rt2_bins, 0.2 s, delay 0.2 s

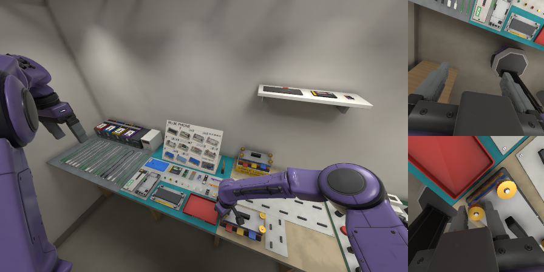R 442 -15 71, 0 0 -100, 77 -64 0, 34. L 416 569 468, 0 0 -100, 0 -100 0, 94. Base. Camera 135 18 765, 78 17 -60, 21 -98 0

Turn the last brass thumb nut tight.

0 128 128 128 128 128 214 164 128 128 128 128 128 128 0 128 128 128
